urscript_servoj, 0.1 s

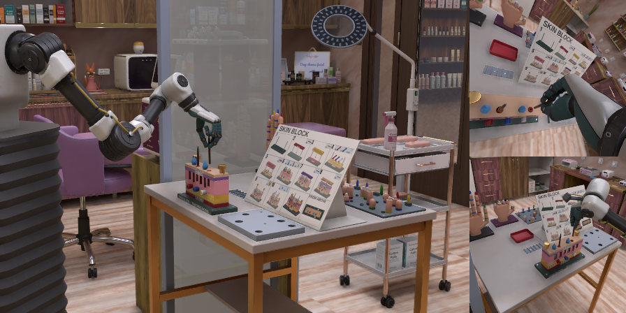R joints 17 32 101 -1 -99 57, 455 -487 221, -1 -2 -100, 47 -88 1, 0, tips 15 37 124, 24 52 125, 6 51 125, -10 41 64, -21 39 58. Torso joints 438. Base. Camera -1438 -1453 588, 89 41 -19, 42 -91 0
servoj([0.2989, 0.5641, 1.7664, -0.0189, -1.7331, 0.9950])
rq_move(255)
set_thumb([0.015, 0.037, 0.124])
set_index([0.024, 0.052, 0.125])
set_middle([0.006, 0.051, 0.125])
set_ring([-0.010, 0.041, 0.064])
set_little([-0.021, 0.039, 0.058])
set_torso([0.438])
set_base([0.000, 0.000, 0.0000])

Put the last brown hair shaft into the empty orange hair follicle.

servoj([0.2682, 0.5187, 1.7405, -0.1041, -1.6814, 0.9956])
set_thumb([0.015, 0.037, 0.123])
set_index([0.024, 0.051, 0.126])
set_little([-0.021, 0.039, 0.059])
set_base([0.000, 0.000, 0.0002])
